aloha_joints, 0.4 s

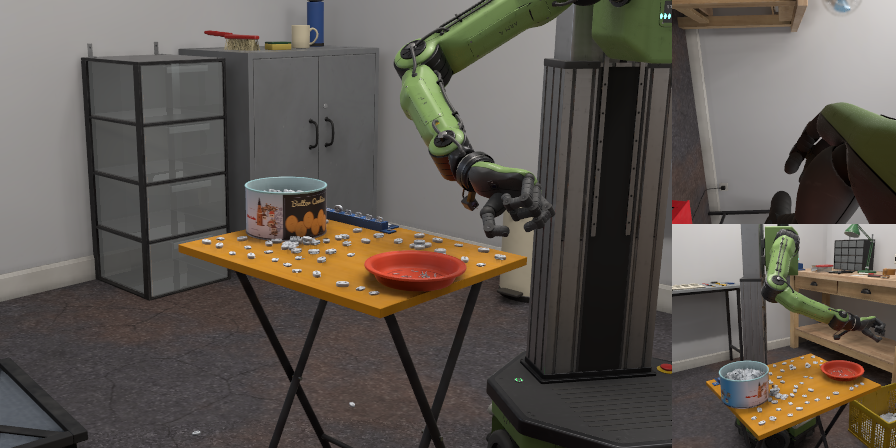R joints -24 58 92 15 -2, 480 -438 126, 79 -30 -53, 50 81 30, 10, tips 18 29 106, 18 65 108, 6 43 74, -10 40 66. Torso joints 591. Base. Camera 1647 -914 444, -96 17 -24, 17 98 1
[-0.422, 1.008, 1.611, 0.264, -0.040, 0.11, 0.018, 0.029, 0.106, 0.018, 0.065, 0.108, 0.006, 0.043, 0.074, -0.010, 0.040, 0.066, 0.591, 0.000, 0.000, 0.000]

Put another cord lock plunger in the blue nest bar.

[-0.446, 1.003, 1.770, -0.203, 0.358, 0.11, 0.018, 0.029, 0.106, 0.017, 0.065, 0.108, 0.006, 0.044, 0.073, -0.010, 0.040, 0.065, 0.591, 0.000, 0.000, 0.000]
